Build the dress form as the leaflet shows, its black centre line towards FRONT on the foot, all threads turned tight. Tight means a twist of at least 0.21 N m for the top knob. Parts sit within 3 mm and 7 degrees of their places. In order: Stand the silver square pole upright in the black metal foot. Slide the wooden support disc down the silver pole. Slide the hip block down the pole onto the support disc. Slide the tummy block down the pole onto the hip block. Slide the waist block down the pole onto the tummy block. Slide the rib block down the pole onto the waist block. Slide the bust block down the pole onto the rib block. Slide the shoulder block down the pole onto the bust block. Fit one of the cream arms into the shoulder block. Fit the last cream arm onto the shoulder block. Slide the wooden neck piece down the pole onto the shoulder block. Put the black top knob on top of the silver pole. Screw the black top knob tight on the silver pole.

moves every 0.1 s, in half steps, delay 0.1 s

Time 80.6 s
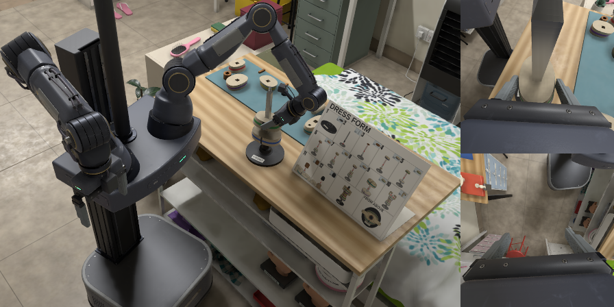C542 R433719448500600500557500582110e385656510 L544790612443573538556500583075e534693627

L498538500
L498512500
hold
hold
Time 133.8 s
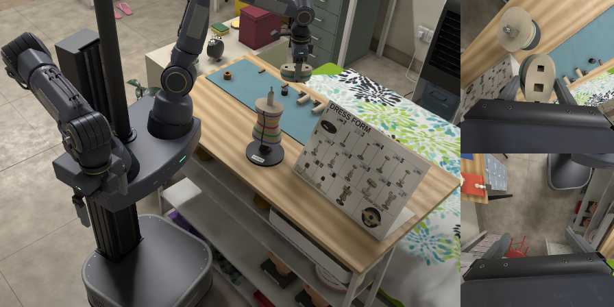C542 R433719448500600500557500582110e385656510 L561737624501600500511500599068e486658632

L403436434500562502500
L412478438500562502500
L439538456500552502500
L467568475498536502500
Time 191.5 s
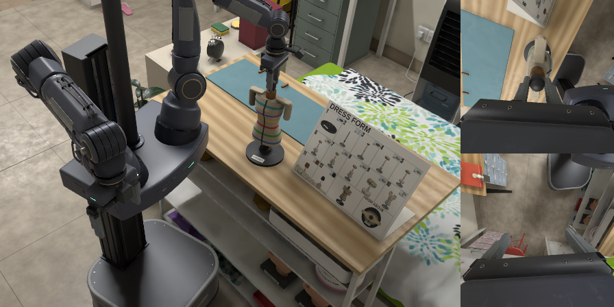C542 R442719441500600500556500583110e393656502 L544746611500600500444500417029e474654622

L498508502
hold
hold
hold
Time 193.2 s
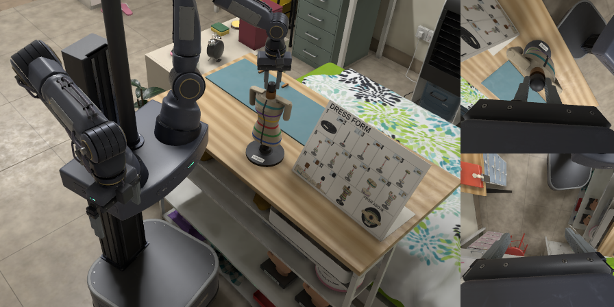C542 R442719441500600500556500583110e393656502 L544747611500600500405500530029e474655624

L500500502500614500500
L498500500500608498500
L498500500500586498500
L500500500500556498500
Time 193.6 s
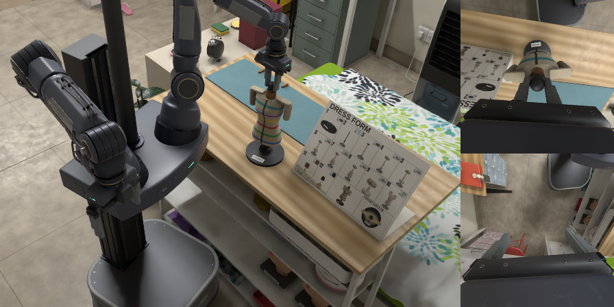C542 R442719441500600500556500583110e393656502 L544747611500600500445500583029e474655625

L500500502500540500500
L500500502500538500500
L500500500500538500500
L498500500500542498500
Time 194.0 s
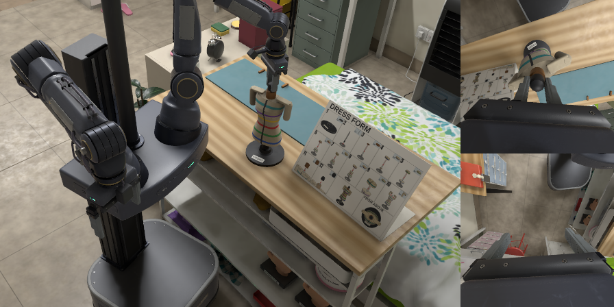C542 R442719441500600500556500583110e393656502 L544747611500600500472500596029e474655626

L498500500500566498500
L500500500500594500500
L500500500500608500500
L500500502500612500500
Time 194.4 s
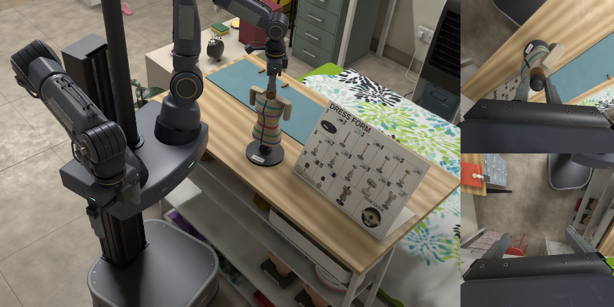C542 R442719441500600500556500583110e393656502 L544747611500600500524500597029e474655626

L498500502500612500500
L498500500500608500500
L498500500500586500500
L500500502500556500500
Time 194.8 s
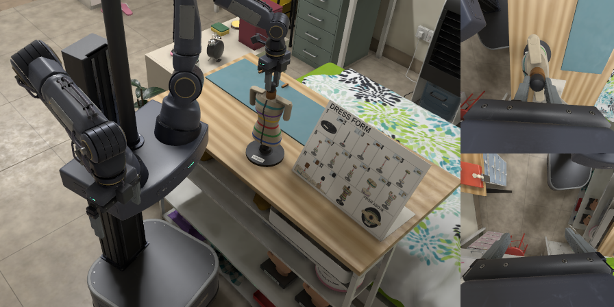C542 R442719441500600500556500583110e393656502 L544747611500600500585500553029e474656627

L500500502500540500500
L500500500500536500500
L498500500500538498500
L498500500500544498500
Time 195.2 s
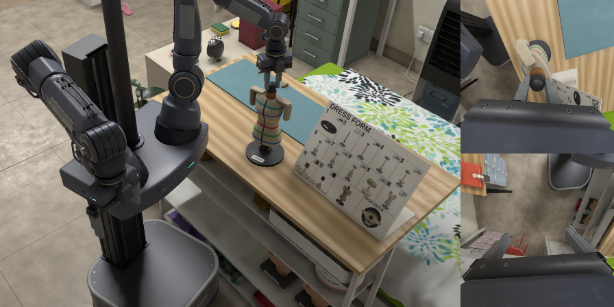C542 R442719441500600500556500583110e393656502 L544747611499600500597501526029e475656628

L498500502500566500500
L500500500500592500500
L500500500500610500500
L500500500500616500500
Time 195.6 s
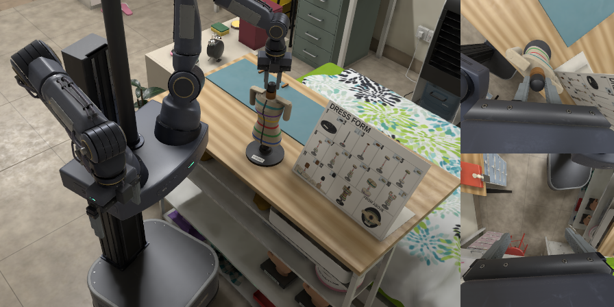C542 R442719441500600500556500583110e393656502 L544747611499600500597501474029e475656628

L498500502500612498500
L498500502500608498500
L498500500500584498500
L500500500500556500500
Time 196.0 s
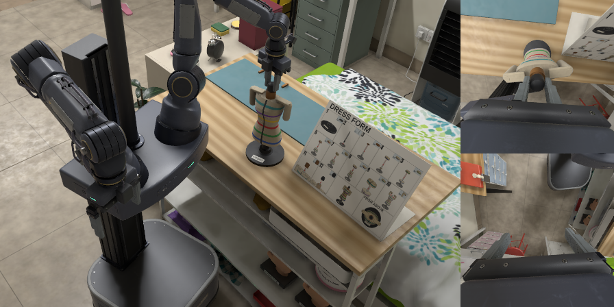C542 R442719441500600500556500583110e393656502 L544747611500600500551500414029e475656629

L500500500500540500500e499498494
L500500500500538500500
L498500500500538500500
L498500500500536498500
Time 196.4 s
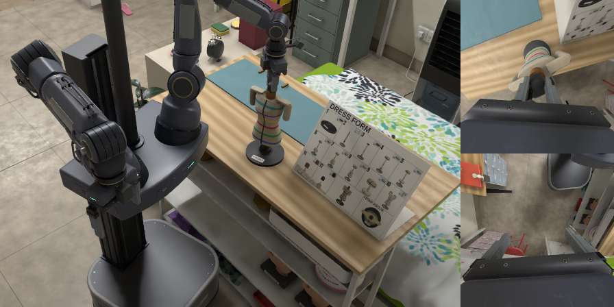C542 R442719441500600500556500583110e393656502 L544747611499600500524500403029e475656629

L498500502500524498500
hold
L500500502500500500500
hold
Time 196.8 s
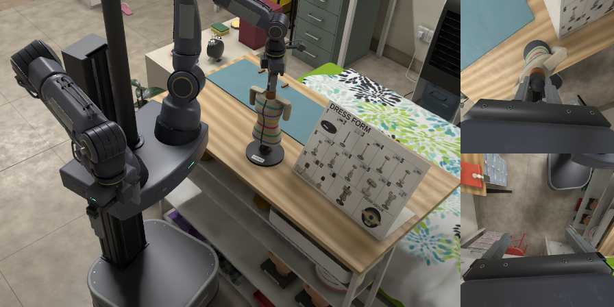C542 R442719441500600500556500583110e393656502 L544747611500600500510500401029e475656629

L500500500500500500512
hold
hold
hold
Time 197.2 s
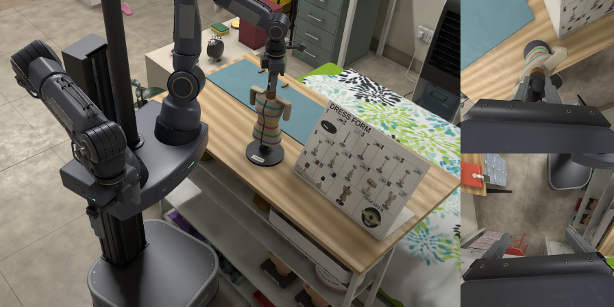C542 R442719441500600500556500583110e393656502 L544747611500600500510500400037e475656629

L498498502500492500500
L498498502500454500500
L498498500500412500500
L498500500500388500500
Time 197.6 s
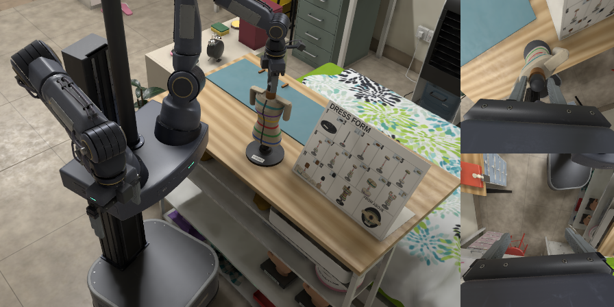C542 R442719441500600500556500583110e393656502 L544747612500600500530500405041e475656629

L498500500500384500500
L500500500500384500500
L500500500500382500500
L498500502500386500500
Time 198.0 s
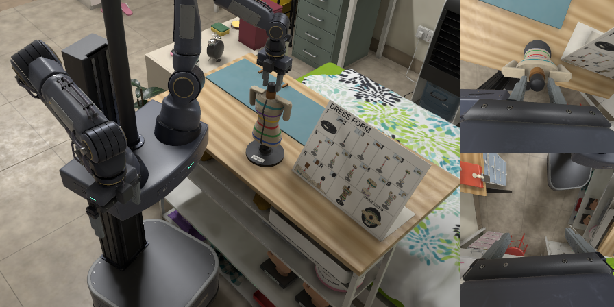C542 R442719441500600500556500583110e393656502 L544747611499600500594501465041e475656628

L498498500500384500500
L498498500500384498500
L500498500500382500500
L498500502500382500500
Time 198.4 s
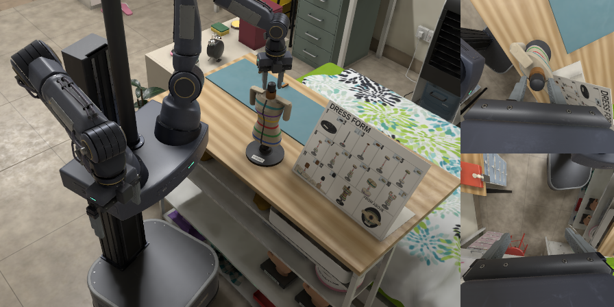C542 R442719441500600500556500583110e393656502 L544747611500600500594500535041e474656627

L500500502500384500500
L498500500500386500500
L498498500500382500500
L498498500500384500500
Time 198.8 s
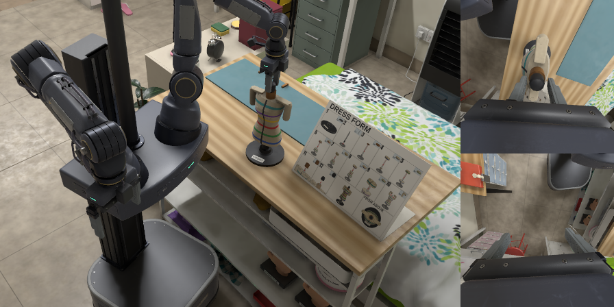C542 R442719441500600500556500583110e393656502 L544747611500600500528500596041e474656626

L500500502500384500500
L500500502500384498500
L498500500500384498500
L498498500498384500500
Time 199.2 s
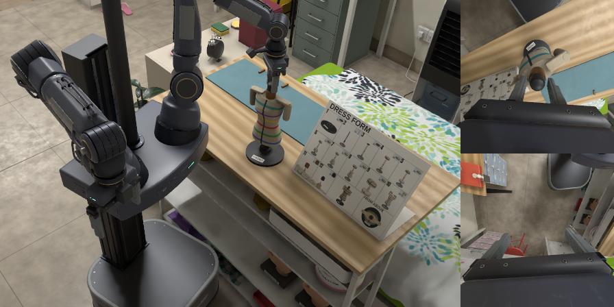C542 R442719441500600500556500583110e393656502 L544747611501600501449500586041e474655625

L498500500498384500500
L498500500500384500500e500496488
L498500500500386500500
L498498502500382500500
